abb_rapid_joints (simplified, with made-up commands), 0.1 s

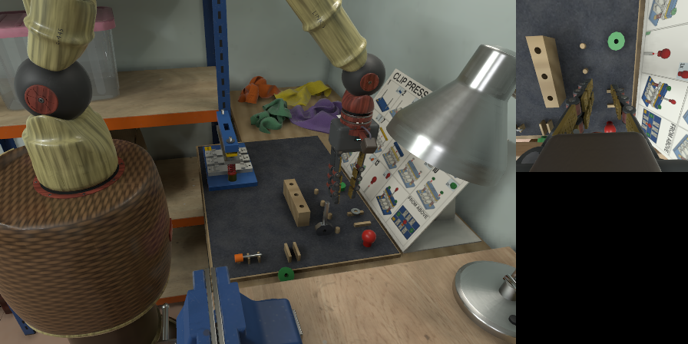R joints 5 22 33 85 0 40 -97, 617 -48 34, -1 0 -100, 100 4 -1, 33. Torso joints 249. Camera 309 -720 551, 13 83 -55, 99 -15 0
MoveAbsJ [4.8,21.6,32.9,85.4,0.3,40.4,-97.3], v10, fine, tool0;
g_MoveTo 33.2;
Set_torso [248.9];

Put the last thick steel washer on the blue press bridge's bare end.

MoveAbsJ [6.1,25.8,32.1,81.3,-0.1,40.4,-98.3], v300, fine, tool0;
